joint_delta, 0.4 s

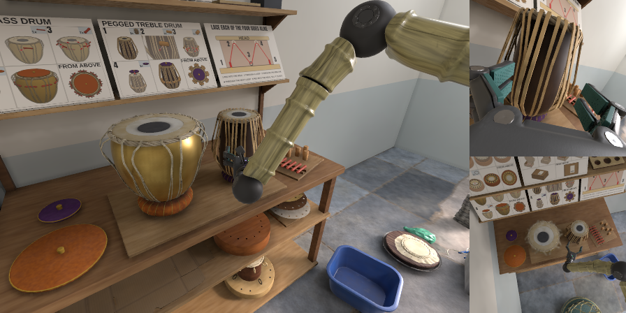R joints 108 2 29 94 45 101 -30, 879 -153 194, 71 -70 0, -70 -71 0, 112. Torso joints 673. Base. Camera 347 424 581, 63 -62 -46, -70 -72 1

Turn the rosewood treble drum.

R498513485476486469490500 B500500500
